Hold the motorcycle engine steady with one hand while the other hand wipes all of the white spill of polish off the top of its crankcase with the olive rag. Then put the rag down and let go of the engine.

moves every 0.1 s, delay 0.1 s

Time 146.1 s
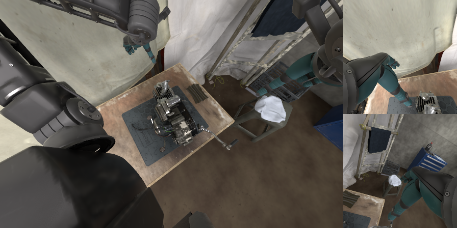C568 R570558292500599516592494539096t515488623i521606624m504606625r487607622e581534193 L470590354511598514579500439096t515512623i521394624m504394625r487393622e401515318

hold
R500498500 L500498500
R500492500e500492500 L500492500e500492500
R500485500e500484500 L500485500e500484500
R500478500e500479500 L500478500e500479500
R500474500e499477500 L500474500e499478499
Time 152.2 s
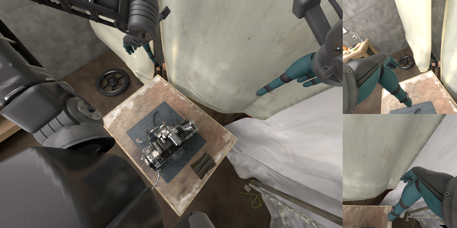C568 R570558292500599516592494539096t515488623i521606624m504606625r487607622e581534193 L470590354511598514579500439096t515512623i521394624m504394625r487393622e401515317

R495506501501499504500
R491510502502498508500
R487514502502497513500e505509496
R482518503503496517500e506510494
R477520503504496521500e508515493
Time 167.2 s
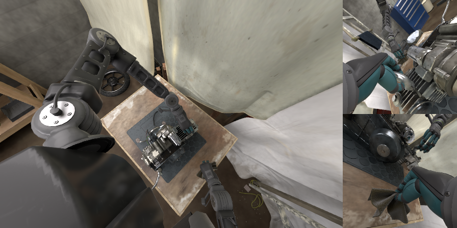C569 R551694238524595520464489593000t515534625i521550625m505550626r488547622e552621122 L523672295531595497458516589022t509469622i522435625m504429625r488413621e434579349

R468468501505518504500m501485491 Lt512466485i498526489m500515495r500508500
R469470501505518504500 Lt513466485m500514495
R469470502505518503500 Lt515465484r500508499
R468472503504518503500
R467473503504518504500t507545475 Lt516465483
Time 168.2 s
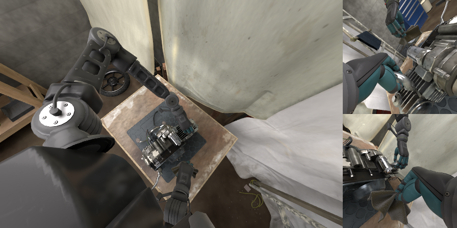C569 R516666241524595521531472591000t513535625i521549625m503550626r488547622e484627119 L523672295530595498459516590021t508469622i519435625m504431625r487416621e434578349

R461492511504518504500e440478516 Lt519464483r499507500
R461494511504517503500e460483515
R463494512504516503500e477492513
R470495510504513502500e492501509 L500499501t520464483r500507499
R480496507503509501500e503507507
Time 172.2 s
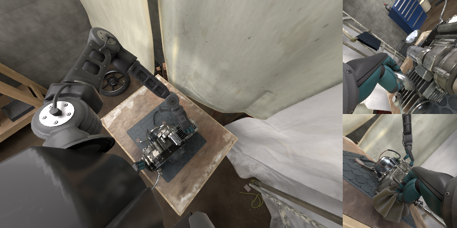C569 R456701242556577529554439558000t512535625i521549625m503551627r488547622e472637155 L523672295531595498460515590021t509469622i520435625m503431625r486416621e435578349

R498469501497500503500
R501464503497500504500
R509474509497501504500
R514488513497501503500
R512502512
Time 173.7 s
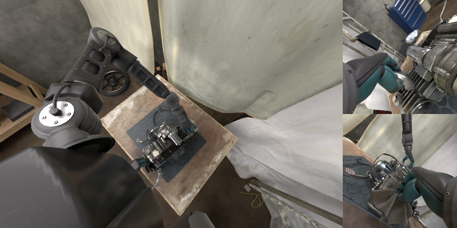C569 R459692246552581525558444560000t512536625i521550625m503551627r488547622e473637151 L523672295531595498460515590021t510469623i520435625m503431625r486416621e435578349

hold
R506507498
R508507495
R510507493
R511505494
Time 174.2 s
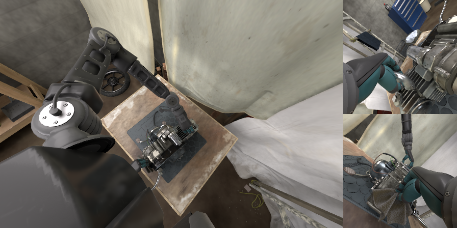C569 R460692244552582526558445560000t512536625i522549625m503551627r488547622e474637149 L523672295531595498460515590021t510469622i520435625m503431625r486416621e435578349

R513498499499500500500
R514491505498501501500
R516485510496501503500
R516484512495501505500
R517485513494502507500
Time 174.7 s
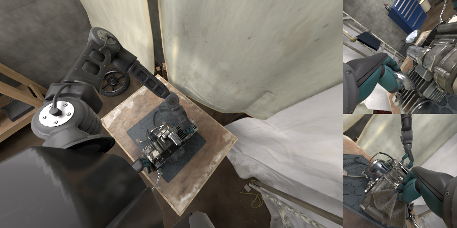C569 R465686246548586521561451562000t512535625i522549625m503550626r488547622e474636146 L523672295531595498460515590021t510469623i520435625m503431625r486416621e435578349

R520487515493502508500
R523488519495502507500
R522490518496501505500
R521493517497501503500
R520494515498501502500
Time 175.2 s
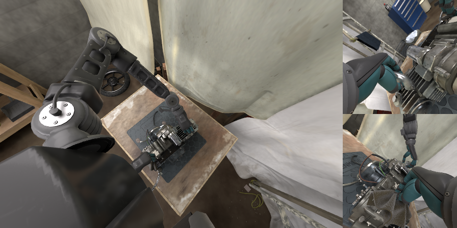C569 R473680253538592511568465565000t512535625i521549625m503551626r488547622e472635148 L523672295531595498460515590021t510469623i520435625m503431625r486416621e435578349

R520497515
R519500514
R514503510
hold
hold
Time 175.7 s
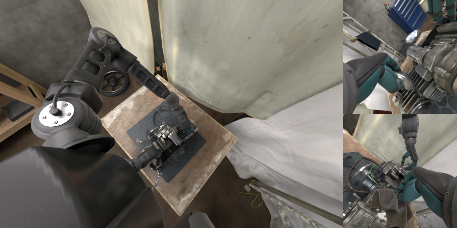C569 R479678258537592510568466565000t512535625i521549625m503550626r488547622e472636151 L523672295531595498460515590021t510469623i520435625m503431625r486416621e435578349

hold
hold
hold
R496505503
R490506505e502503508
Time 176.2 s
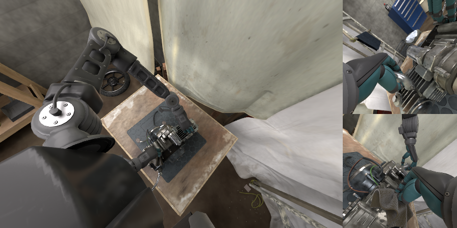C569 R478678259537592510568466564000t512535625i521549625m503551626r488547622e472636151 L523672295531595498460515590021t510469623i520435625m503431625r486416621e435578349

R486506500e507505506
R484507493e507503500
R483510488500499500500
R484513487501499499500 L499499500
R486514488501500498500
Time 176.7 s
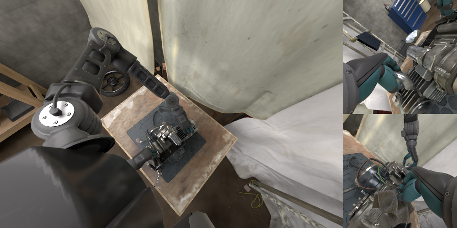C569 R471680256538592511567464564000t512536625i521549625m503551626r488547622e474637151 L523672295531595498460515590021t510469623i520435625m503431625r486416621e435578349

R488514489501500498500
R495512489
R504508489
R509506490
R510504490
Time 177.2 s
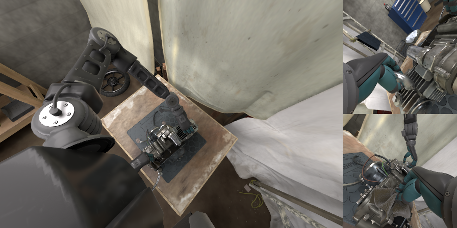C569 R470682251539591513567462564000t512536625i522549625m503551626r488547622e475637148 L523672295531595498460515590021t510469623i520435625m503431625r486416621e435578349

R508496493499500501500
R508487495498501502500
R512482495497501503500
R516484494496501504500
R516498495496501504500
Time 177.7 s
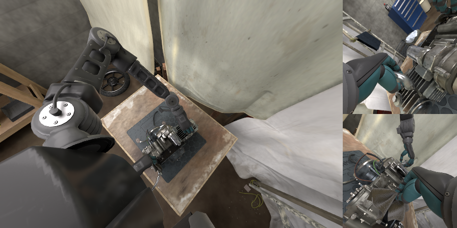C569 R475676247536593509569468565000t512536625i522549625m503551626r488547622e476636143 L523672295531595498460515590021t510469623i520435625m503431625r486416621e435578349

R512512497497501504500
R506518500498501503500
R503517501498501502500
R502511503
R504505505
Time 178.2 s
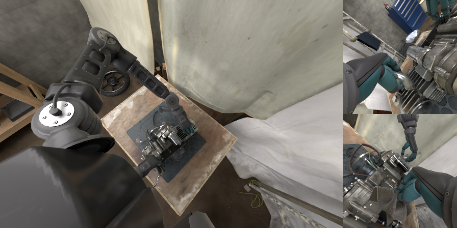C569 R479682247531595505571473565000t512535625i521549625m503551626r488547622e477636143 L523672295531595498460515590021t510469623i520435625m503431625r486416621e435578349

R506504507
R507502508
R507493506500500500500
R506483502
R503474496500498500500
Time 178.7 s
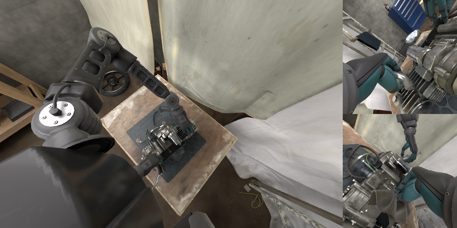C568 R481678248531595504571474565000t512535625i521549625m503551626r488547622e476636143 L523672295531595498460515590021t510469623i520435625m503431625r486416621e434578349

R504472492500496500500
R512479491501491500500
R518487491501486501500e522499473
R522492491501483501500e528498471
R522494491502482501500
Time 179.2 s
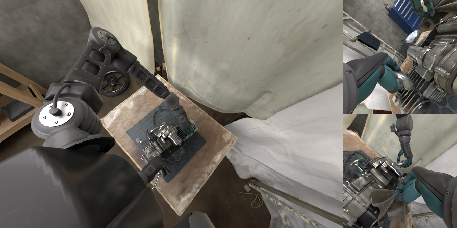C569 R488669244528595511558474577000t513535625i521549625m503551626r488547622e484635132 L523672295531595498460515590021t510469623i520435625m503431625r486416621e434578349

R522495491502483501500
R521496491501484501500
R517496494501487501500
R512497496501491501500
R505499498500495501500
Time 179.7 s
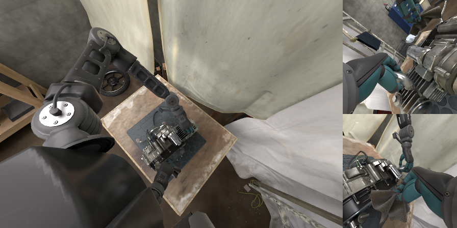C569 R497666240523595519537473589000t513536625i521549625m503551626r488547622e502634121 L523672295531595498460515590021t510469623i520435625m503431625r486416621e434578349

R502500499500498500500
hold
hold
hold
hold
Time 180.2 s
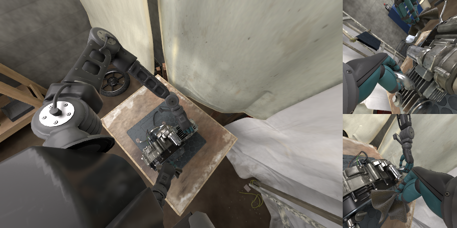C569 R498666240522595520535473590000t513536625i522549625m503551626r488547622e503633120 L523672295531595498460515590021t510469623i520435625m503431625r486416621e435578349

hold
R498501500
hold
hold
hold
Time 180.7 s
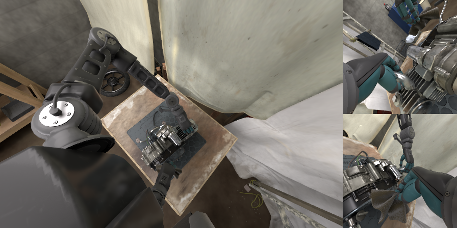C569 R498667240522595520535473590000t513536625i522549625m503551626r488547622e503633120 L523672295531595498460515590021t510469623i520435625m503431625r486416621e435578349

hold
hold
hold
hold
R490502502501504499500
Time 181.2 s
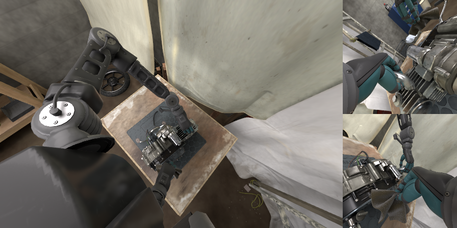C569 R498667240522595520535473590000t513536625i522549625m503551626r488547622e503633120 L523672295531595498460515590021t510469623i520435625m503431625r486416621e435578349

R480505504502509497500
R469507506504513496500
R464509506505516495500
R461510506505517494500
R460510507505517493500e464502528
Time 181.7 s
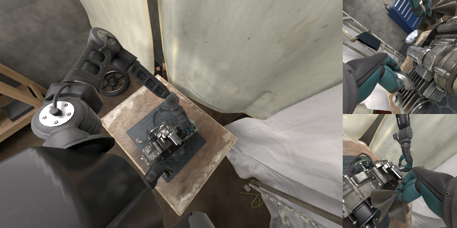C569 R483671242534592519553464577000t513536625i522549625m503551626r488547622e484633127 L523672295531595498460515590021t510469623i520435625m503431625r486416621e435578349

R459513508505515493500e468503532
R458518508505513494500e472502534
R459523507505507495500
R465526507504502495500
R477527508503500496500
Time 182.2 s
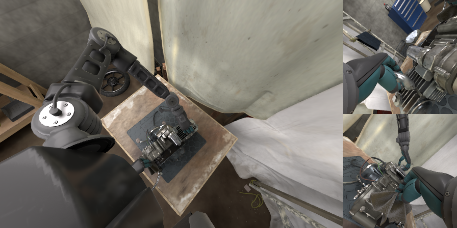C569 R463680245548585521560451563000t512536625i522549625m503551627r488547622e472634143 L523672295531595498460515590021t510469623i520435625m503431625r486416621e435578349

R489526508503500497500
R496524505502499498500
R498521502502499498500
R497517499
R497515498501500499500
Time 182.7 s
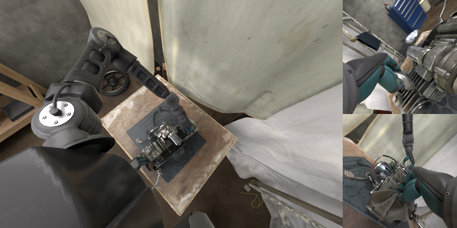C569 R459691247551582525558446561000t512536625i521549625m503551627r488547622e472636151 L523672295531595498460515590021t510469623i520435625m503431625r486416621e435578349

R500511499
R502507500500500499500
hold
hold
hold
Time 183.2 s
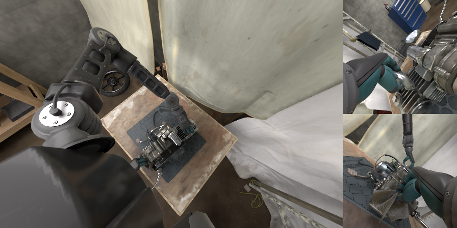C569 R458692247553581526557444560000t512536625i521549625m503551627r488547622e472636152 L523672295531595498460515590021t510469623i520435625m503431625r486416621e435578349

R506506498
R509507495
R511507493
R512505492
R510495494498501502500
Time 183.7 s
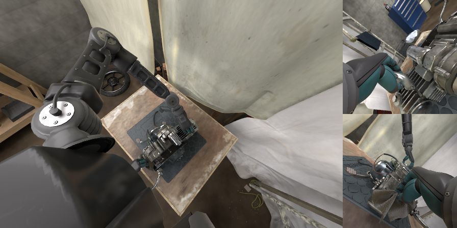C569 R460692245552581526557444560000t512536625i522549625m503551627r488547622e473636149 L523672295531595498460515590021t510469623i520435625m503431625r486416621e435578349

R507484496496501504500
R504473499495501505500
R503468502496501505500
R512471509496501505500
R523478515495501506500
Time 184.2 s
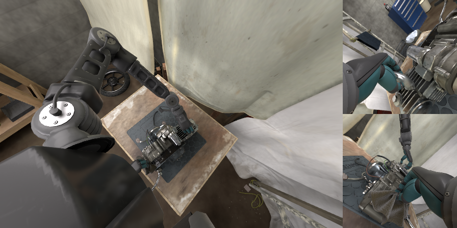C569 R463680245545587519562454563000t512536625i522549625m503551627r488547622e472634143 L523672295531595498460515590021t510469623i520435625m503431625r486416621e435578349

R531483521495501506500
R533487523496501505500
R531491522497501504500
R526496518497501503500
R516503512498501502500
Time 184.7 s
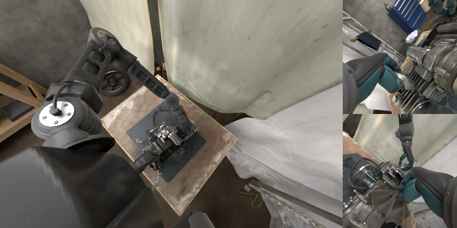C569 R479674255538592511567464565000t512536625i522549625m503551627r488547622e471635146 L523672295531595498460515590021t510469623i520435625m503431625r486416621e434578349

R508510506
R502514502
R500513501
R498510503500500501500
R496510505
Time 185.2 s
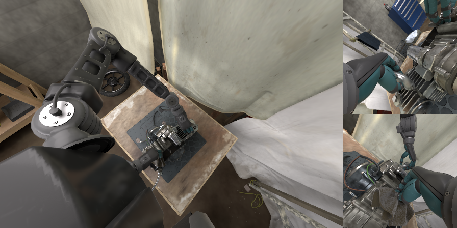C569 R481678257537592510568465565000t511536624i521549625m503551627r488547622e472636148 L523672295531595498460515590021t510469623i520435625m503431625r486416621e434578349

R494510508
R492509508
R491510504
R489510498
R488510493
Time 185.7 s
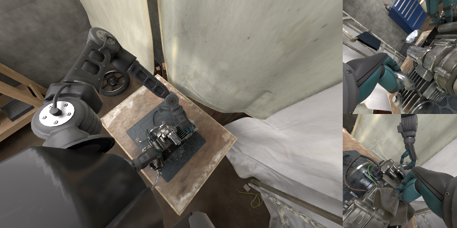C569 R479678257538592509568465564000t510539624i522550626m502554627r488547622e471635149 L523672295531595498460515590021t510469623i520435625m503431625r487416621e434578349

R487511489
R485512487500499501500
R487513488500499500500t511539477
R490513494
R492511502
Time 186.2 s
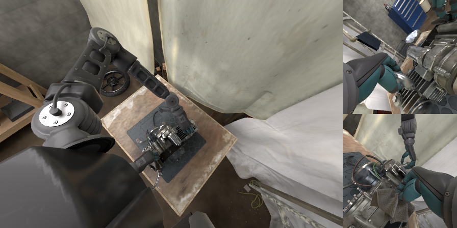C569 R475679253538592512567464565000t510540623i522550626m502555628r488547622e471635146 L523672295531595498460515590021t510469623i520435625m503431625r486416621e435578349

R492509507
R492507508
R494497503m503480490
R498486498
R503478494500498501500
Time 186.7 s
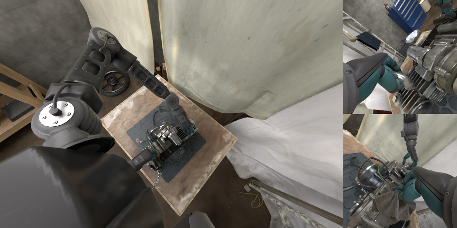C569 R472677255538592511567465565000t510540624i522550626m503555628r488547622e469634148 L523672295531595498460515590021t510469623i520435625m503431625r486416621e434578349

R508475491500495501500
R518482486499490502500
R527490483498486503500
R533494482498484503500
R533494483499484503500
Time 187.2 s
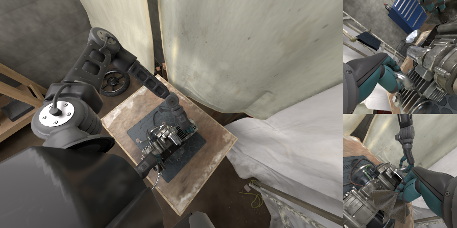C569 R483669248532594515555469578000t511540624i522550626m504554628r488547622e478634133 L523672295531595498460515590021t510469623i520435625m503431625r486416621e434578349

R533495482499484503500m502480489
R532496483499484503500
R525496488499487502500
R516497492499492502500
R508499496499496501500
